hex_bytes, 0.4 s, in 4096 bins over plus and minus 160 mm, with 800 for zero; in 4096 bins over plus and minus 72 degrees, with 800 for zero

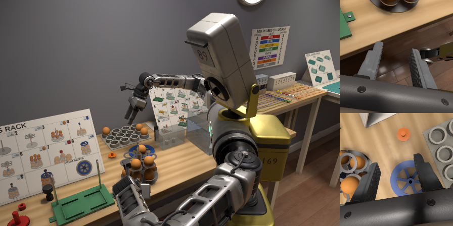R -195 533 1113, -44 88 -17, -36 1 93, 51. L -113 630 714, 3 69 72, 100 0 -3, 40. Base. Camera 1617, 0 41 91, 100 0 0

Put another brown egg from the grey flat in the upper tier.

888C02A637567FF92E887800800800800800800A20800800800
